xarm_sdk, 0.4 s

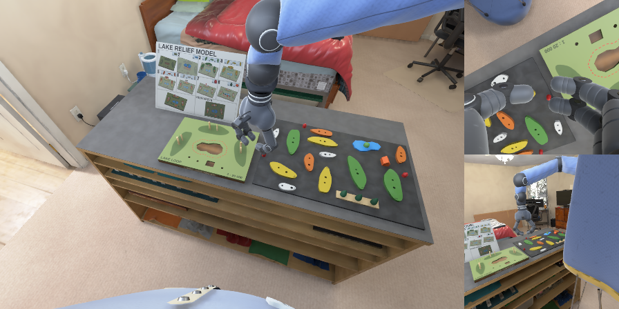R 599 36 188, 0 1 -100, 59 81 0, 20, tips 0 -22 158, 15 21 160, -15 21 160. Base. Camera 132 11 717, 61 13 -78, 20 -98 0
arm.set_servo_cartesian([598.5, 36.5, 188.3, 179.8, -0.3, 143.6])
arm.set_gripper_position(112)
arm.move_thumb(0.0, -21.9, 158.2)
arm.move_index(15.2, 20.6, 159.8)
arm.move_middle(-15.2, 20.6, 159.8)
base.move(0.0, 0.0, 0.0)

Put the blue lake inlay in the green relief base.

arm.set_servo_cartesian([644.2, -55.4, 174.5, 180.1, -0.3, 134.4])
arm.set_gripper_position(114)
arm.move_thumb(0.0, -22.3, 158.2)
arm.move_index(15.2, 20.0, 159.7)
arm.move_middle(-15.2, 20.0, 159.7)
base.move(0.0, 0.1, 0.0)
